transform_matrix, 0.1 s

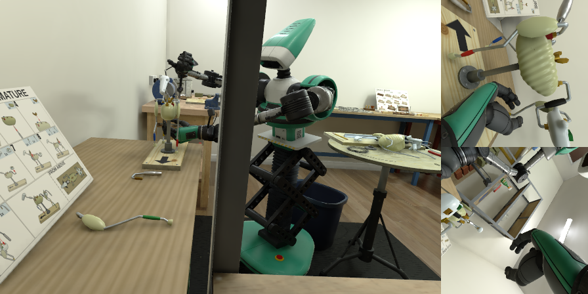R 575 -145 1215, 87 44 22, -46 88 9, 36, tips 15 21 124, 24 72 126, 7 72 125, -10 40 66, -21 39 59. L 616 -101 966, 27 -93 24, -91 -16 38, 21, tips 15 -29 125, 24 -64 125, 6 -65 125, -10 -39 63, -21 -38 57. Base. Camera 1108 966 1190, -56 -78 -26, -82 57 7
right matrix: 0.152 -0.461 0.874 0.575 0.175 0.883 0.435 -0.145 -0.973 0.087 0.215 1.215; gripper: 0.036; thumb: 0.015 0.021 0.124; index: 0.024 0.072 0.126; middle: 0.007 0.072 0.125; ring: -0.010 0.040 0.066; little: -0.021 0.039 0.059
left matrix: 0.311 -0.913 0.266 0.616 0.321 -0.162 -0.933 -0.101 0.895 0.375 0.243 0.966; gripper: 0.021; thumb: 0.015 -0.029 0.125; index: 0.024 -0.064 0.125; middle: 0.006 -0.065 0.125; ring: -0.010 -0.039 0.063; little: -0.021 -0.038 0.057
base: 0.000 0.000 0.000

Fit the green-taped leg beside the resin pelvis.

right matrix: 0.055 -0.366 0.929 0.595 0.242 0.908 0.343 -0.130 -0.969 0.206 0.138 1.223; ring: -0.010 0.040 0.065; little: -0.021 0.039 0.058
left matrix: 0.351 -0.912 0.213 0.588 0.264 -0.122 -0.957 -0.066 0.899 0.392 0.198 0.973; thumb: 0.015 -0.028 0.125; ring: -0.010 -0.039 0.064; little: -0.021 -0.039 0.059
